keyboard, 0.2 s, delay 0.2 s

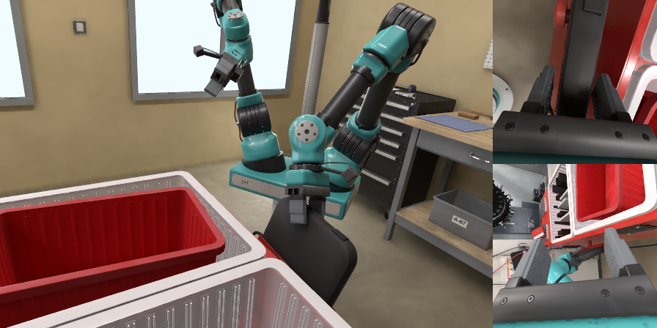R -70 164 989, -29 39 -87, -36 80 48, 70. L 168 395 668, 4 86 -51, -79 -29 -54, 50. Camera 618, 3 38 92, 100 -8 0

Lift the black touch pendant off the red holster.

L> x40
